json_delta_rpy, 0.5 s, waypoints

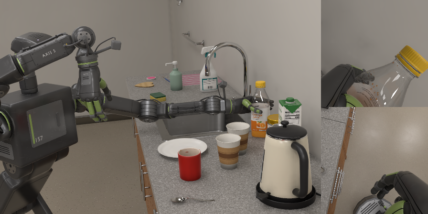R 473 -48 313, -9 55 -83, 31 -78 -55, 64, tips 15 7 124, 23 86 125, 6 86 125, -10 40 66, -22 39 59. L 663 688 128, 98 9 -17, 8 -100 -5, 96, tips 17 19 119, 21 -104 125, 4 -104 125, -13 -104 122, -28 -105 102. Camera 1398 -938 696, -60 75 -29, 79 61 -7

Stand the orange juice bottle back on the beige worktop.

{"right": {"position": {"x": 0.1, "y": 0.7, "z": 0.1}, "grip": 0.67, "thumb": {"thumb_x": 0.1, "thumb_y": -0.3, "thumb_z": 0.0}, "index": {"index_x": -0.1, "index_y": -0.1, "index_z": 0.0}, "middle": {"middle_x": 0.0, "middle_y": 0.2, "middle_z": 0.0}, "ring": {"ring_x": 0.0, "ring_y": -0.1, "ring_z": -0.5}, "little": {"little_x": 0.0, "little_y": 0.2, "little_z": 0.0}}, "left": {"position": {"x": -45.2, "y": -2.1, "z": 6.4}, "rotation": {"roll": -0.1, "pitch": -0.4, "yaw": 0.1}, "thumb": {"thumb_x": -0.4, "thumb_y": -9.6, "thumb_z": 3.7}, "index": {"index_x": 0.0, "index_y": -1.6, "index_z": -0.3}, "middle": {"middle_x": 0.0, "middle_y": -2.8, "middle_z": 0.1}, "ring": {"ring_x": 0.0, "ring_y": -2.9, "ring_z": 0.0}, "little": {"little_x": 0.5, "little_y": 0.4, "little_z": -0.1}}}
